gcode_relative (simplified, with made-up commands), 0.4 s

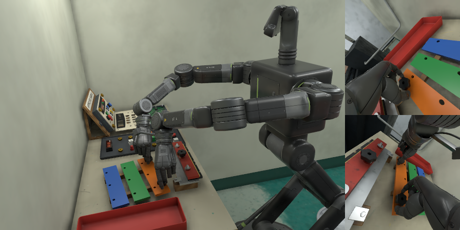R 568 -95 49, 0 0 -100, 23 97 0, 26, tips 15 18 124, 15 75 126, 7 44 64, -10 42 57, -22 42 51. L 542 83 48, -1 0 -100, -23 -97 0, 26, tips 15 -19 124, 16 -75 126, 6 -45 64, -10 -43 56, -22 -42 51. Base. Camera 652 870 637, -19 -90 -38, -97 23 -7

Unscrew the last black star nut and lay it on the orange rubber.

T1 G91 G1 X-2.1 Y-4.1 Z45.5 A0.0 B0.1 C-2.0 S33.5
T1 M100 (thumb) 0.1 0.9 0.0
T1 M100 (middle) -1.0 -0.3 5.6
T1 M100 (ring) 0.0 -1.0 4.0
T1 M100 (little) 0.4 -2.5 7.1
T2 G91 G1 X-1.7 Y-2.6 Z44.0 A-0.4 B0.0 C-2.5 S29.5
T2 M100 (index) -1.0 -0.1 0.0
T2 M100 (middle) 0.0 1.0 6.0
T2 M100 (ring) 0.2 2.0 7.6
T2 M100 (little) 0.2 1.3 7.0
